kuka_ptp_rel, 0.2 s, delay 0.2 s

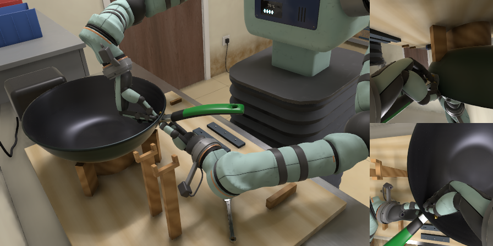R joints 70 40 -56 81 122 -92 129, 508 -29 1016, -41 78 -46, 44 -27 -86, 0, tips 10 37 104, 18 38 104, 3 40 105. L joints 38 22 -33 71 156 -75 148, 497 -19 1003, 33 -77 54, 59 62 51, 0, tips 15 -28 90, 16 -45 92, 6 -37 62. Torso joints 302. Base. Camera 831 484 1397, -52 -65 -56, -75 66 -7

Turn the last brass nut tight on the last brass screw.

R: PTP_REL {A1 0.00, A2 -0.03, A3 0.00, A4 -0.05, A5 0.00, A6 -0.01, A7 -0.02}
R: GRIP(0.1)
L: PTP_REL {A1 -2.27, A2 1.29, A3 0.18, A4 7.17, A5 -15.40, A6 9.62, A7 -8.61}
L: GRIP(0.0)
L: SET_thumb({thumb_x -0.1, thumb_y -1.3, thumb_z -0.3})
L: SET_index({index_x 0.8, index_y 1.0, index_z -0.8})
L: SET_middle({middle_x 0.0, middle_y -0.1, middle_z -1.4})
